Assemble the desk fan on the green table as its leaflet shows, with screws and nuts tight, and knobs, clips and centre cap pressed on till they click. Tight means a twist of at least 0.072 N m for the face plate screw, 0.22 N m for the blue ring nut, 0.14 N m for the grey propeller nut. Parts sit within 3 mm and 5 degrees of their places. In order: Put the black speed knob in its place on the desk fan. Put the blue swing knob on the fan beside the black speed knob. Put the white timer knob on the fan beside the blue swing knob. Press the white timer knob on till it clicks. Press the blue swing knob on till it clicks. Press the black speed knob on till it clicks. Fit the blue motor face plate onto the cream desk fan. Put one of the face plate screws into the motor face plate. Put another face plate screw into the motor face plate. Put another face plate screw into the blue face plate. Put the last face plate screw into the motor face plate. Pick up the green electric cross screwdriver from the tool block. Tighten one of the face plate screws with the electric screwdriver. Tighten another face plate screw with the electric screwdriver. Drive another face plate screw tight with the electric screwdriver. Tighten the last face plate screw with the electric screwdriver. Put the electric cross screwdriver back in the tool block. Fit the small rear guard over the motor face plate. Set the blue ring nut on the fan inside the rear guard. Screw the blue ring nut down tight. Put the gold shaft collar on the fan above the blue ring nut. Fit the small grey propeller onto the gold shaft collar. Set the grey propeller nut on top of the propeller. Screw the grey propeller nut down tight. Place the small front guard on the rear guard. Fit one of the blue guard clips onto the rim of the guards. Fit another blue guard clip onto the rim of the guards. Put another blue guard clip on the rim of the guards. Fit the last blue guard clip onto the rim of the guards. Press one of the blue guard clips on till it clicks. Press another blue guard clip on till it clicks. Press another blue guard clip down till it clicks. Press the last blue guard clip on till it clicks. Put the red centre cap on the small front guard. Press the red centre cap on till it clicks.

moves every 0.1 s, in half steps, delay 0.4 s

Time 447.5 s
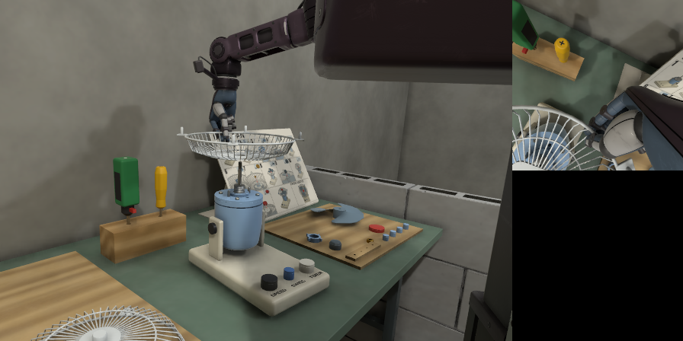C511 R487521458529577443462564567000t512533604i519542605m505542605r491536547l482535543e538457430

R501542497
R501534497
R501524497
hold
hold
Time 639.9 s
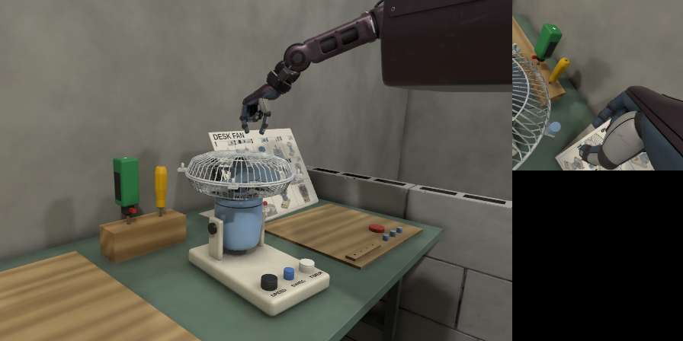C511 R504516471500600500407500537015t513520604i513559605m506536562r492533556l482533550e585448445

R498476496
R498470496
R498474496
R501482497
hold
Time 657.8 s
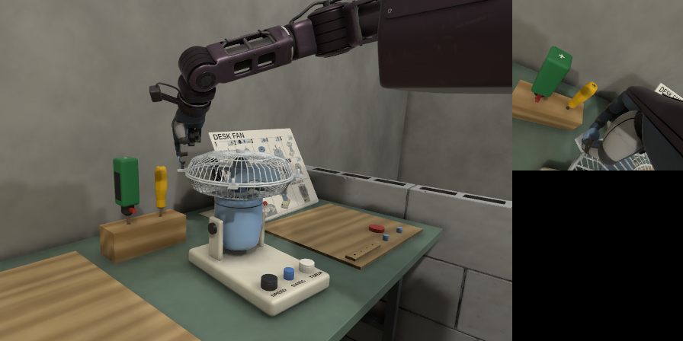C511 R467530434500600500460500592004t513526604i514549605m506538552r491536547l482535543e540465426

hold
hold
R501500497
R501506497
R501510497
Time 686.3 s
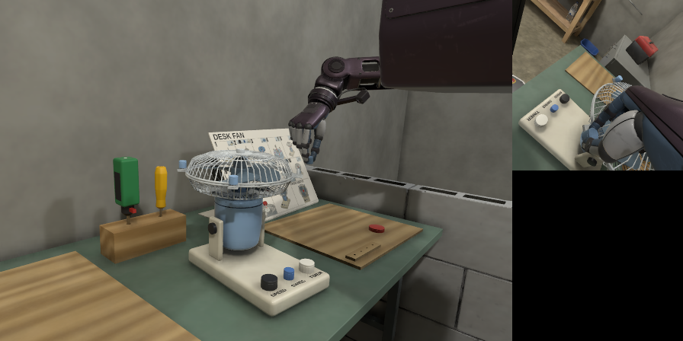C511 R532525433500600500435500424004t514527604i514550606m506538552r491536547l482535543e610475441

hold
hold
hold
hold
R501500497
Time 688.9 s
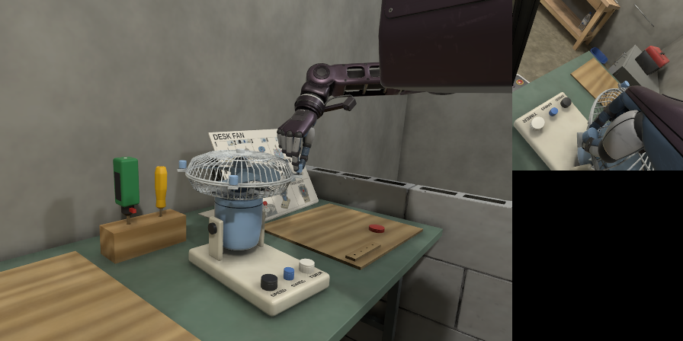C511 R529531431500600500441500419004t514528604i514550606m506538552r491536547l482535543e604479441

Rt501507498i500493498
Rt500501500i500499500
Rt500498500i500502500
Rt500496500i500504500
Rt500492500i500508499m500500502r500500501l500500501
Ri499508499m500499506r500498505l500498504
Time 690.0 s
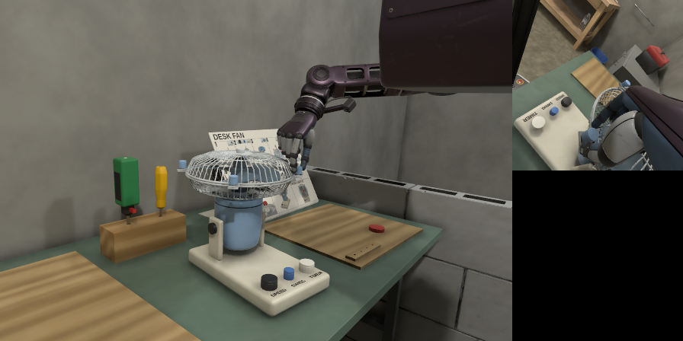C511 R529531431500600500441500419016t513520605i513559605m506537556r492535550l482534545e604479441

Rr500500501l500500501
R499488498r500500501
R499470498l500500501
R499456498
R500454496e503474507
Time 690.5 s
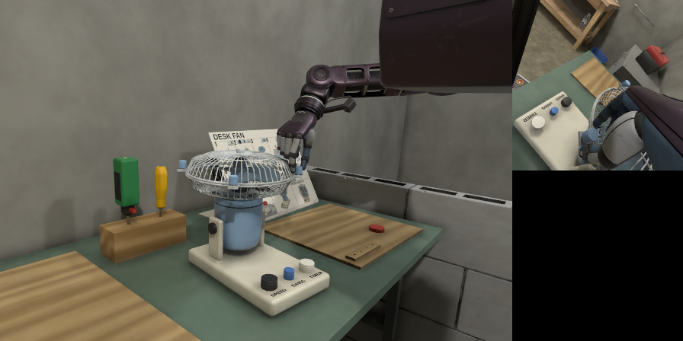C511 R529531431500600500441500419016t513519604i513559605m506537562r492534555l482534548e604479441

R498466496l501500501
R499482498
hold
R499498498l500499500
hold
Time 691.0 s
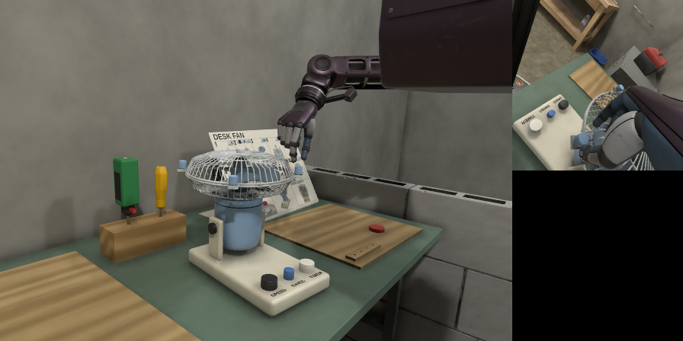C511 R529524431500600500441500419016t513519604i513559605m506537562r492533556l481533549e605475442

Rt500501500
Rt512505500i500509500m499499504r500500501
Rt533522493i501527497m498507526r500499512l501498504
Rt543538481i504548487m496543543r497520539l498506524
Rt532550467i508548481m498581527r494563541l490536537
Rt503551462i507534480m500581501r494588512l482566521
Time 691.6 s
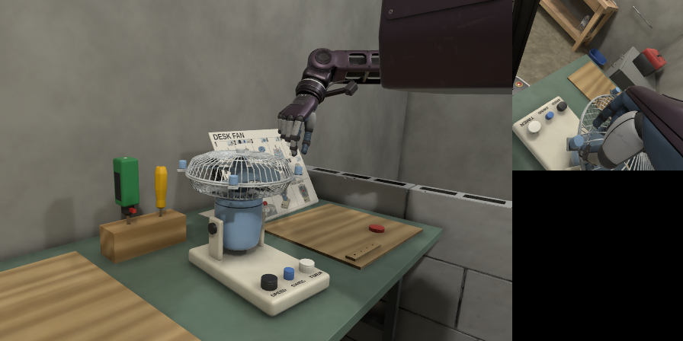C511 R529523431500600500441500420016t515521605i513560605m505537563r492533556l482533550e605475442

Rt490535473i506516487l483561501
Rt492515488i503501498r500526488l494535489
Rt496501500i499491507m500502499r500503497l500512491
Rt498488509i493467520m499469514r500482510l502499501
Rt490476512i492441520m500428504r503442509l506469511
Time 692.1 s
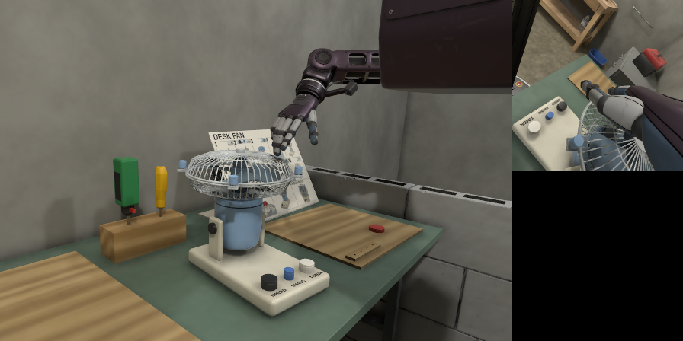C511 R529523431500600500441500419024t554582566i520617586m503620594r485613591l466588584e605475442

Rt481466507i496435511m502420475r506422481l513439497
Rt473463497i500452500m502445458r505438460l513441473
Rt479472494i501477497m502480467r503472462l505465464
Rt487484495r501495483l503491476
Rt495496497i500498500m500499496r500499494l503500492
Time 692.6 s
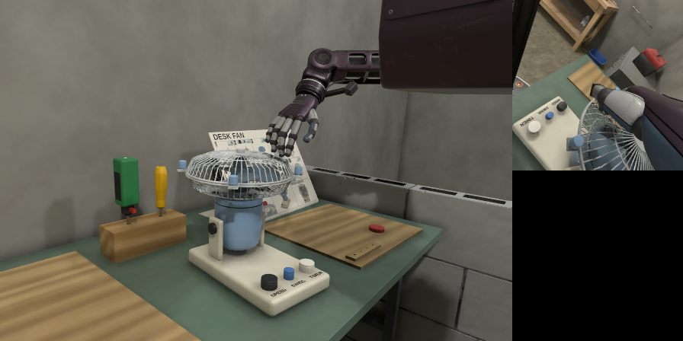C511 R529523431500600500441500419000t540565575i514564608m503556596r488561597l476568587e605475442

Rt497498498r500501496l502500497
R499500498496504502500m500500499
R499500498492512506500
R502504499487520510500
R503508501483526512500
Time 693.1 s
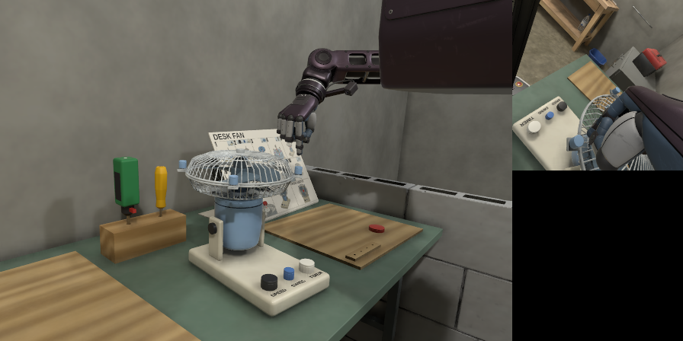C511 R529523431500600500441500419000t519538568i515541605m505536563r491533557l481533551e605475442

R503510501479530513500
R503510501479532513500
R503510501479530513500
R503510501481528512500
R502508499483524512500
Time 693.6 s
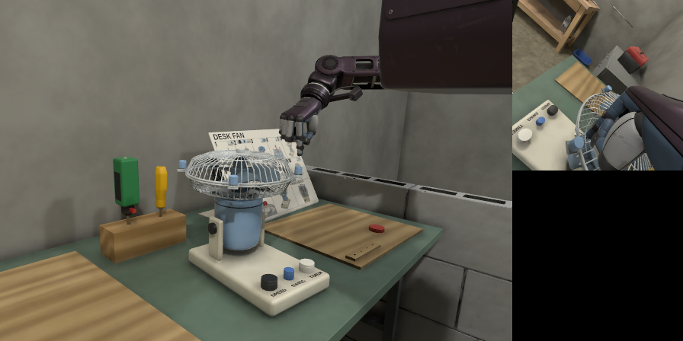C511 R529524431492599490429487431000t517537567i515539604m505536562r491534556l482533550e611477440

R502508499487522510500
R502508499491516508500
R502510499493510505500
R499508498496506502500
R498504496498502501500
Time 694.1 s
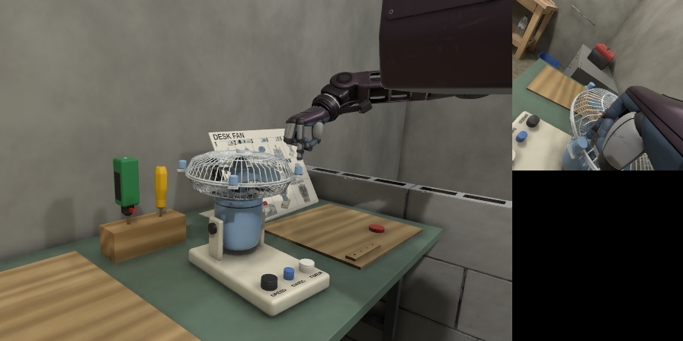C511 R529526431479595478418471451000t517537567i515539604m505536562r491534556l482533550e618481436

R498500496
hold
hold
R497504499
R496510502
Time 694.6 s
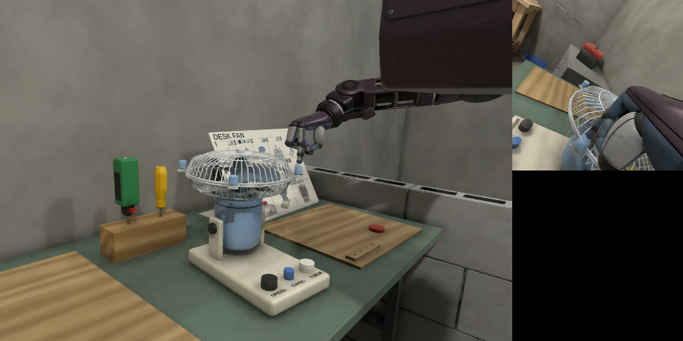C511 R529528431476594476417467456000t517537567i515539604m505536562r491534556l482533550e620482435

R496516500
R497516499
R499516498
R499520498
R499522498i499501500
R500524500
R500526500i499502501
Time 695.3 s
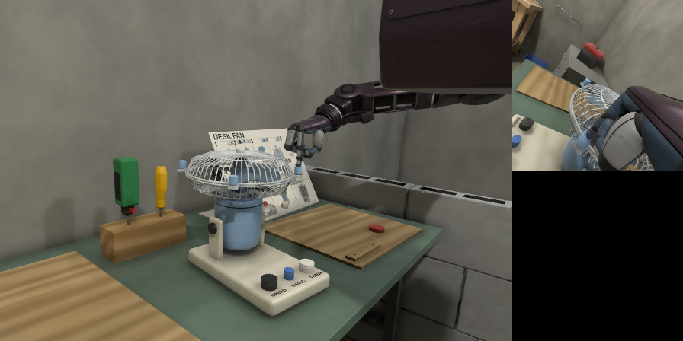C511 R529530432475594476417467456000t517537567i515539604m505536562r491534556l482533550e619483435

R500528500
hold
R497530499
Ri500499500
hold
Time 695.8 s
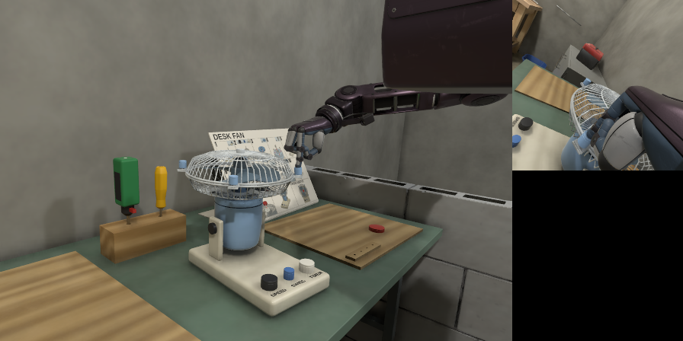C511 R529530432474594476417466456000t517537567i514540605m505536562r491534556l482533550e619484435

R497530499
hold
Ri500501500
hold
R497530499i500502501
R498532496i499502501
hold
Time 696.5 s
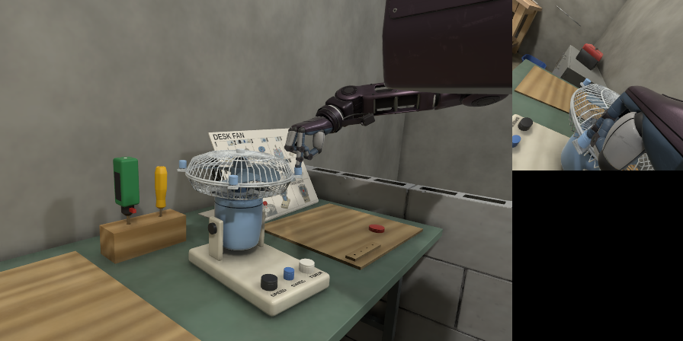C511 R529530432474594476417466456000t517537567i514540605m505536562r491534556l482533550e619484435

R499532494i500501500
Ri500499500
R499534494
R502534495i500501500
R504532494i500499500
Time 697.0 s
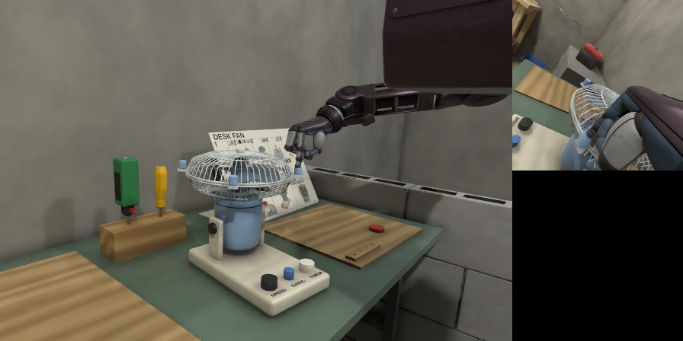C511 R529530432474594476417466456000t517537567i514542605m505536562r491534556l482533550e619484435

R502532495
R501532497i500496499
Ri500497499
R499532498i501495498
R497532499i501496499
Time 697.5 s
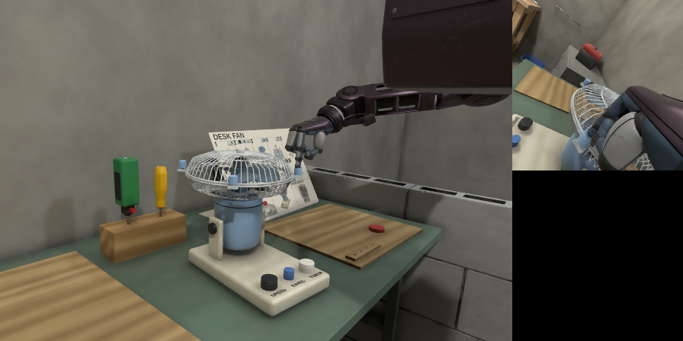C511 R529530432473593477417465456000t517537567i514543606m505536562r491534556l482533550e620484434

R496532500
Ri500497499
R495534498i500496499
Ri501495498
Ri501494498
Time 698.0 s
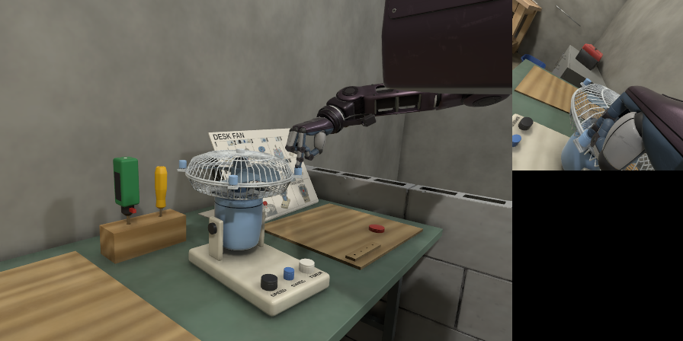C511 R529530432474593476417465456000t517537567i514542605m505536562r491534556l482533550e619484434

R497534499
hold
hold
R492498497
R483492486
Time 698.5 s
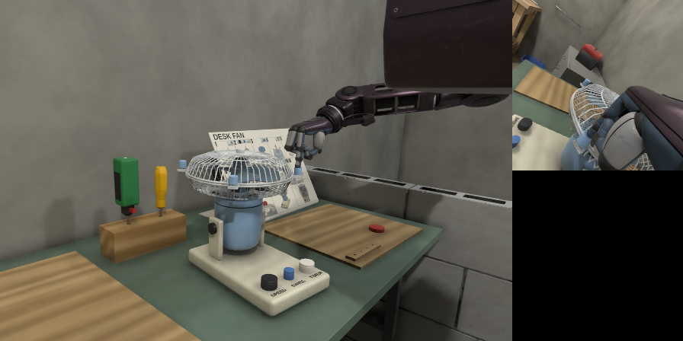C511 R529530432474593476417465456000t517537567i514541605m505536562r491534556l482533550e619485434

R458476463
R439460439i500500499
R423446422i500501500
R420446419i499503501e437482525
R416446420i500501501
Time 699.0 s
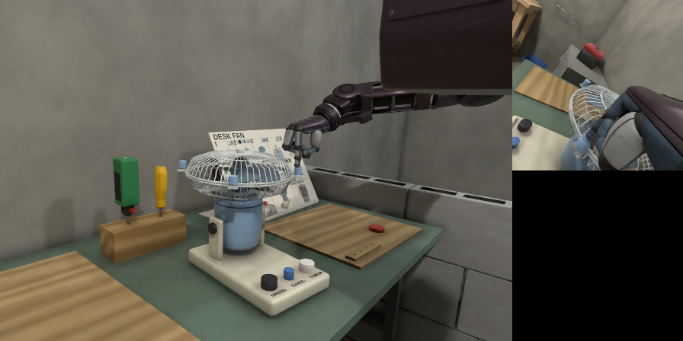C511 R526529430476594476416467456000t517537567i515537604m505536562r491534556l482533550e617484435

R418450424
R424476428i500501500
R433508435
R457544455
R479562476
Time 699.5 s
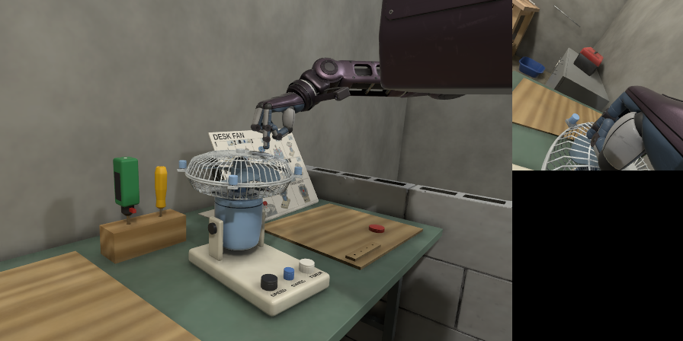C511 R507516412476594476417468456000t517537567i515539604m505536562r491534556l482533550e601481441

R495562493i500501501
R501546497
R502528499
Ri499501500
hold
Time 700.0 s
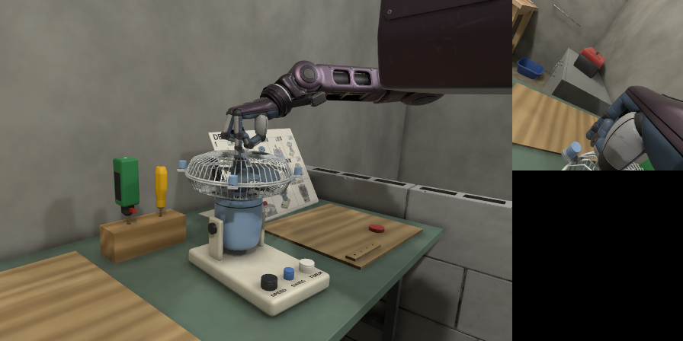C511 R498524403476594476417467456000t517537567i515538604m505536562r491534556l482533550e591486439

hold
R497500497i500499500
R494506496
R489512494i500500501
R491516493
R494516496
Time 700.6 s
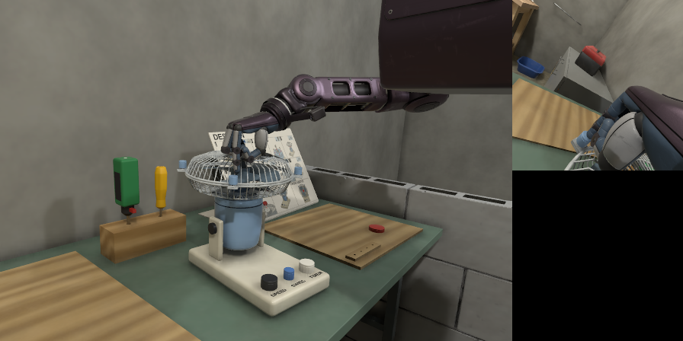C511 R498528403476594476417467456000t517537567i515540604m505536562r491534556l482533550e591488439

R498518496
R501524497
R499528498
R499528498
R499530498i499503501
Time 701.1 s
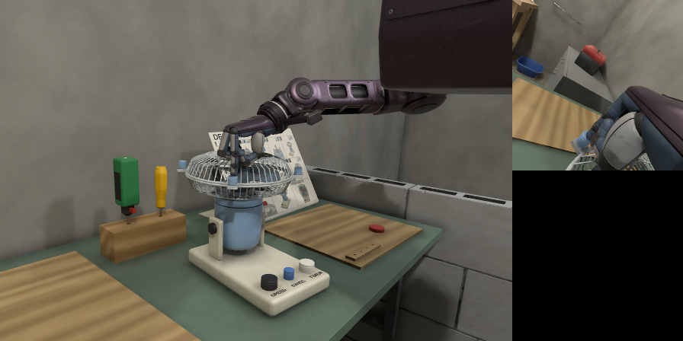C511 R496530403475594476417467456000t517537567i515538604m505536562r491534556l482533550e590490438

R498532496
R499534498
Ri499503501
Ri499503501
hold
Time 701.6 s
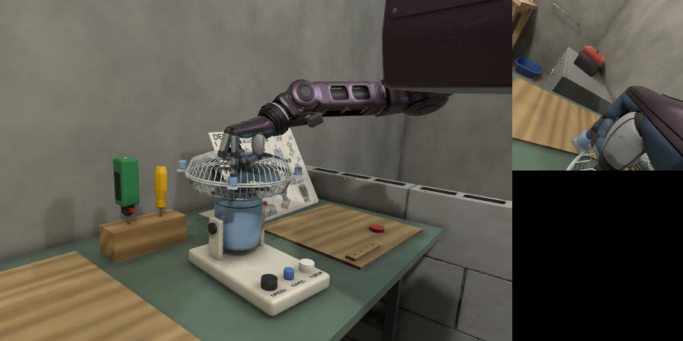C511 R496530402474593476417465456000t517537567i515539604m505536562r491534556l482533550e590490438

hold
hold
Ri500499500
R493502503499500498500i500498499
R491498508500500496500i500497499
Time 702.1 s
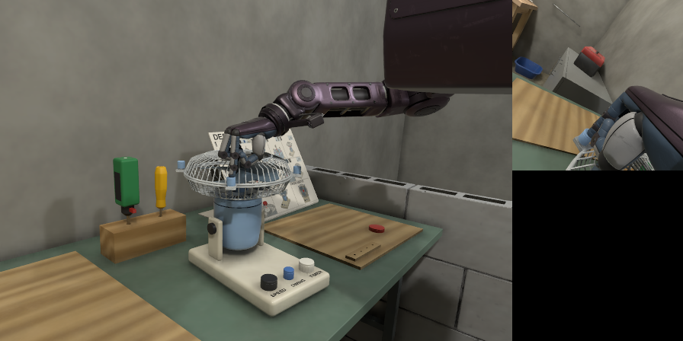C511 R497530402473593476417465456000t517537567i514543605m505536562r491534556l482533550e590491438

R482492514i500498499
R464478537i500501501
R445460560501500497500i500500501
R429448578i500499500
R424446582i500499500
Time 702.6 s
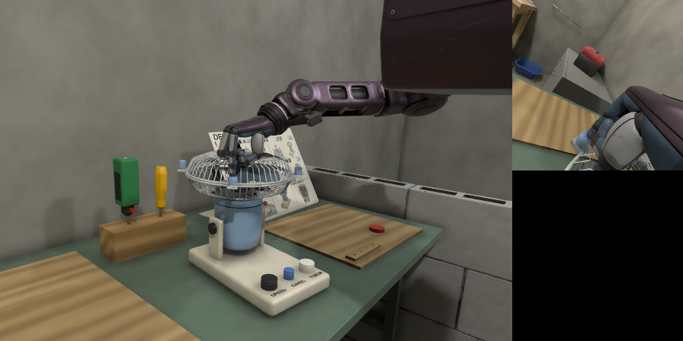C511 R495529404475594476417466456000t517537567i515540604m505536562r491534556l482533550e589490438

R422444583
R425450580
R430476575e412474483
R438508568e415484473
R458542544503502501500
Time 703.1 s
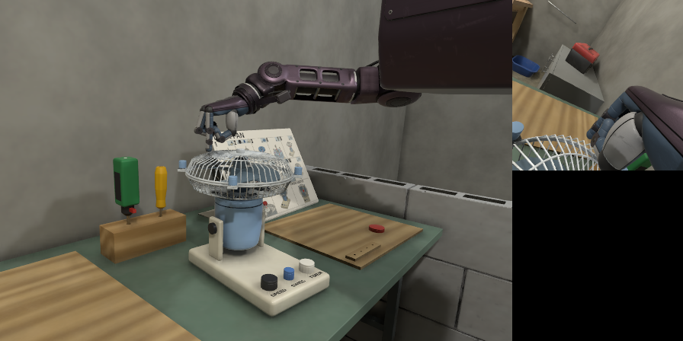C511 R480519421476594476417467455000t517537567i515539604m505536562r491534556l482533550e574485438

R480562519
R494564502
R501550497
R501528497
hold
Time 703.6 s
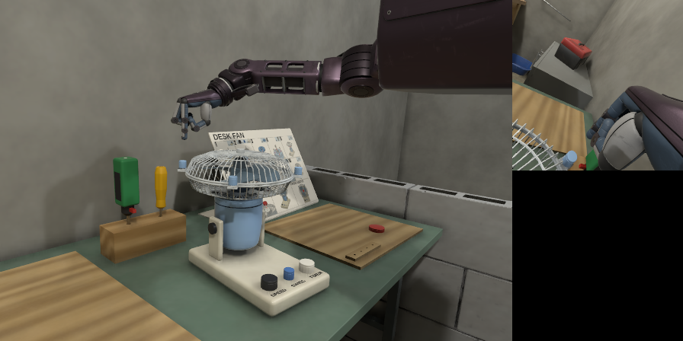C511 R468521435476594475417467456000t517537567i515539604m505536562r491534556l482533550e558483433

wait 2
R498504496
R497508497
R496514495
R498516496
R498516496
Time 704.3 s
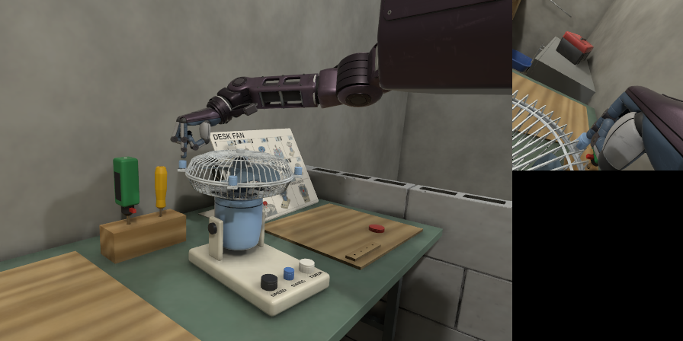C511 R468528435476594476416467456000t517537567i515539604m505536562r491534556l482533550e556487431

R501520497i500501500
R498526496
R498528496i500501500
R499532498i500501500
R501534497i500501500
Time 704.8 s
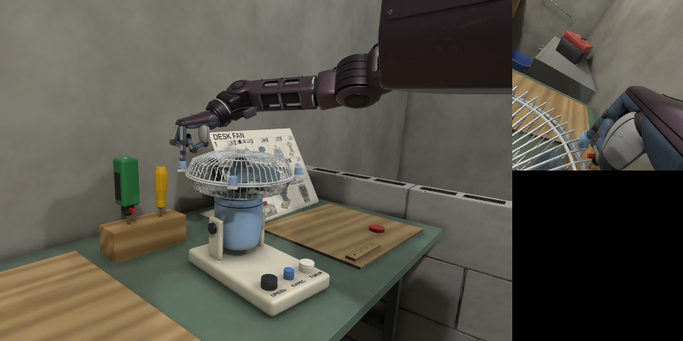C511 R467530435475594476417466456000t517537567i514540604m505536562r491534556l482533550e555487430

R501536497
hold
hold
hold
R502500504500500496500
